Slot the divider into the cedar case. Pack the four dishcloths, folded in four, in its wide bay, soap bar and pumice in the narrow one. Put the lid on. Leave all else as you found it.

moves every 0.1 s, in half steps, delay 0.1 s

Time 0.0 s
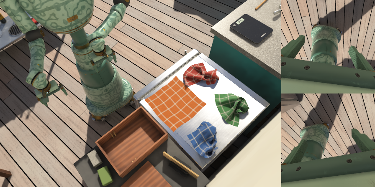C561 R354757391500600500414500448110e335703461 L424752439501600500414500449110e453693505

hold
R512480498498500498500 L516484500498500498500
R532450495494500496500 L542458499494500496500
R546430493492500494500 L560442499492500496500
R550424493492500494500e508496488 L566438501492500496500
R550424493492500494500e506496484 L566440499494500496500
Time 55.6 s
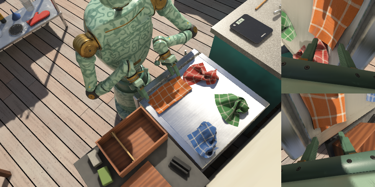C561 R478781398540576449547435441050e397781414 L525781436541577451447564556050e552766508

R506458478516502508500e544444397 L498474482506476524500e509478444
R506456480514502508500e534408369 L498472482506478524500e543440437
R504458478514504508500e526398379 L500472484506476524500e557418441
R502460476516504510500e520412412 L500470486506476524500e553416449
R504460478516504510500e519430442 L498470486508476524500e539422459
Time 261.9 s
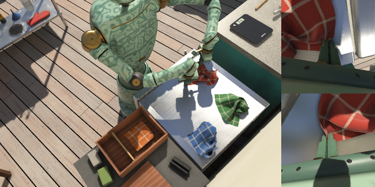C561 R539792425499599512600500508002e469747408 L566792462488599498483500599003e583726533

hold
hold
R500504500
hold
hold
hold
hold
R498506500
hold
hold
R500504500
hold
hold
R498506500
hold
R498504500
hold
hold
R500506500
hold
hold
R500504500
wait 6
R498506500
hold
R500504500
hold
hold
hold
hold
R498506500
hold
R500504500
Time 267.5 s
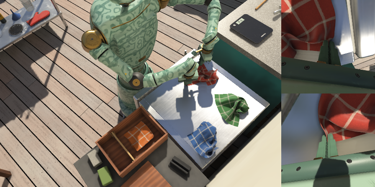C561 R539792425499599512600500508002e469747408 L566792462488599498483500599003e583726533

hold
hold
hold
R498500500500500500492 L500500500500500500495
hold
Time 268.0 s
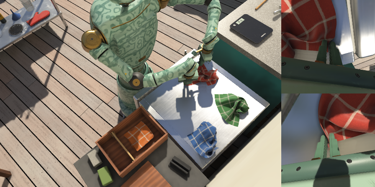C561 R539792425499599512600500508008e469747408 L566792461488599498483500599009e583726533

hold
hold
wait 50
R496486500498514500500 L500488500498494500500
R494474500498528498500 L502474500498490498500
R492464498498532498500 L504466500498488498500
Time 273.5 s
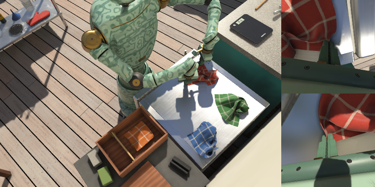C561 R539791425500599512600500504002e468747408 L567791461488599497481500598003e583726533

R492462498498532498500 L504464500498488498500
R494462498500532498500 L506462498496490498500
R494462498500532498500 L506462498496490498500
R488458498498530498500 L504458496498486496500
R486454500496528498500 L502456496498484496500
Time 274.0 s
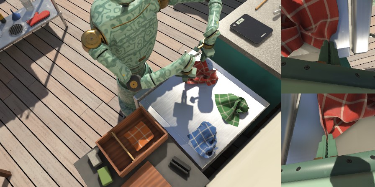C561 R537781424506599509596497474002e466743402 L568781461491599493471504596003e584721536

R484454500494526500500 L502454494498484496500
R484454500494526500500 L502454496500484496500
R486454500496526498500 L502452496500484494500
R486454498496528498500 L500452494498484494500
R484452500496528500500e500458482 L500454494498484496500
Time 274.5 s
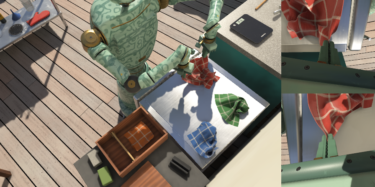C561 R533769424509600502587493451002e465734395 L569769460496600491457506590003e585716535

R482452500496526500500 L500454494498484496500
R478450498496522500500 L492450494498486494500
R474448496494516498500 L482448494498488494500
R470448497494514498500 L478448494498490494500
R470448497494514500500 L478448494498490494500
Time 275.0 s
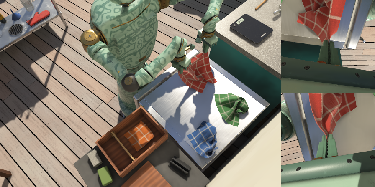C561 R528756424510599496574489434002e464720389 L567756458502599489446511583003e585710533

R472448495494514500500 L478448494498490494500
R472448495494514498500 L478448494498490494500
R470448497494516498500e486446490 L476448492498490494500
R468448497494514500500 L476448494498492494500
R468454495494508500500 L472452495498496496500
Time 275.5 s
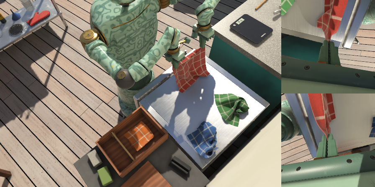C561 R521742423511599488564484425002e460705385 L561742456509599487439516578003e585702528

R466460495496504498500 L468458495496498496500
R464460495496500498500 L466462495
R464460495496500498500 L464462495496500498500
R464462495496500498500 L464462495496500498500
R464462495496500498500 L466462497496500496500
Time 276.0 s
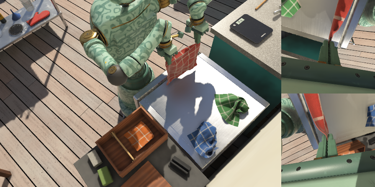C561 R511730421513598484561480424002e453692382 L553731455513598484438521576003e584692522

R464462493496500496500 L466462497
R466466495e472476493 L466464495498500498500
R480478496 L478478496498500498500
R494492498
R500500502
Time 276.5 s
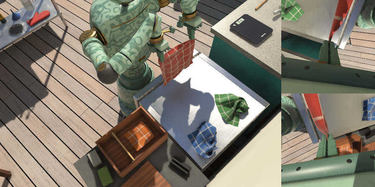C561 R503721420515597482561476424002e445685381 L545722453516597481439524575003e582683517

R500500502498500500500
hold
hold
R500498500
hold
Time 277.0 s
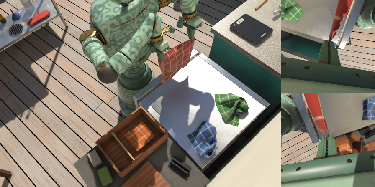C561 R503722420515597481561476425002e445685381 L545722453515597481439524575003e582683517

hold
hold
hold
hold
hold
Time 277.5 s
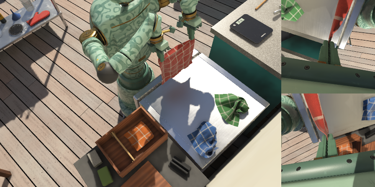C561 R503722420515597481561476425002e445685381 L545722453515597481439524575003e582683517

hold
hold
hold
hold
hold
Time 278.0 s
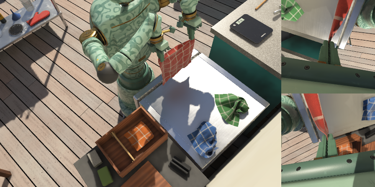C561 R503722420515597481561476425002e445685381 L545722453515597481439524575003e582683517

hold
hold
R498502502
R496510502496500496500 L498508502496500498500
R494522502494500494500 L494520504494500496500
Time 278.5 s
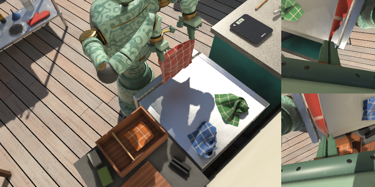C561 R503722420515597481561476425002e445685381 L545722453515597481439524575003e582683517

R494526504492500492500 L492526508492500494500
R494528502494500494500 L496526506492500494500
R504530490496500496500 L506530492
R516532478 L518532478
R523532470e506546492 L523534472
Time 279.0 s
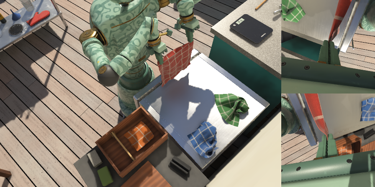C561 R502729420520595476560469426002e445689379 L544729454519595476440531574003e583688518

R525532470 L523532472
R523532472 L523532472
R523532470 L525532470
R525534468 L525534468
R525534468 L525534468
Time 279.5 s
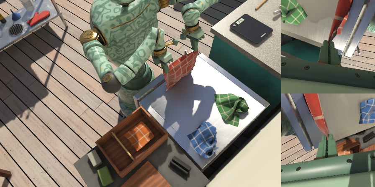C561 R508737412519595476560469426002e446701377 L550737446519595476440530574003e584696515

R525532468e506550502 L525534468
R525532468 L525534468
R527534467 L527534467
R527534467 L525534468
R527532469 L525534468
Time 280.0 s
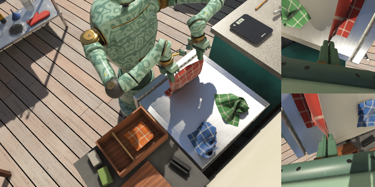C561 R516747402519595476560469426002e447714378 L558747436519595476440530574003e585705510

R527532469 L525532468
R525534468 L525532468
R525534468e506544514 L525534470
R523530472500500500500e508540514 L521532472500500500500
R522528476502500500500 L519528474502500502500
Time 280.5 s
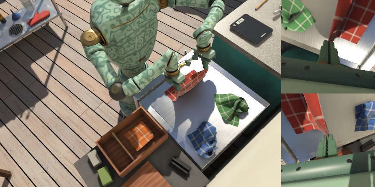C561 R524757393519595476560469426002e449725380 L565757428519595476440530574003e584712506

R520528476502500502500 L520526476
R520526476502500502500 L520526476502500502500
R520526476502500502500 L520526476502500502500
R522526476504502502500 L520528476504500504500
R521528474504500502500 L520528476504500504500
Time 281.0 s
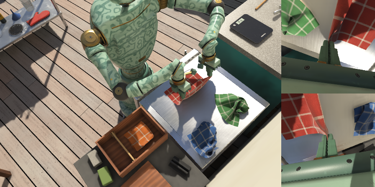C561 R529765386517596478561473425002e452731384 L571765420517596479439527575003e582717501

R521528474504500502500 L521528474504500504500
R521526474504500502500 L519528472504500504500
R520526476504500504500 L519526474504500502500
R512516484 L512516486
R504504496
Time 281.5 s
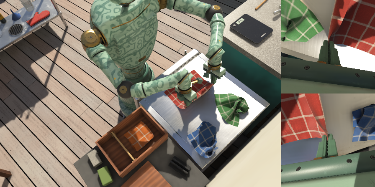C561 R535772379513598483562479424002e457734388 L577773413513598484439521576003e579721494

hold
hold
hold
R490496512496502496500 L492494512496498498500
R481490526492502492500 L482490524492498494500
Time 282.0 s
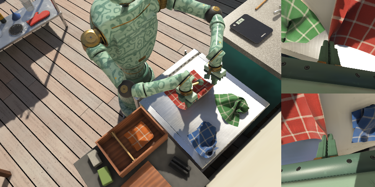C561 R536773378513598483562479424002e458734389 L577773413513598483439521576003e579722493

R475488534490500490500 L477488532490500492500
R475490534492500492500 L477488532490500492500
R479494530492500492500 L481492528490500492500
R480496524490500492500 L482496524490500492500
R480498524490500492500 L480498524490500492500
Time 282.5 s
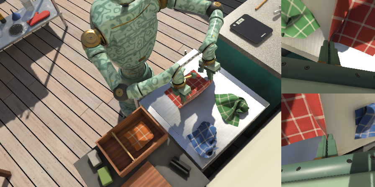C561 R530771386521595475559467426002e450737385 L572771420520595475440532573003e582721503

R480498524492500492500 L480498524490500492500
R482498524492500492500 L482498524492500492500
R482500524490500494500e488514500 L482500522492500492500
R482506522488500492500 L482506522490498490500
R484512522488500490500 L482512520488500490500
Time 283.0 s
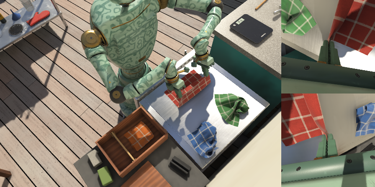C561 R525771392527590467556457430002e446739384 L567771426527590467443543570003e583723510

R484516520488500490500 L484516520488500490500
R484516520488500490500 L484518520488500490500
R482518520488500490500 L484518522488500490500
R484516520488500490500 L484516520488500490500
R486518520490500492500 L484516518490500490500
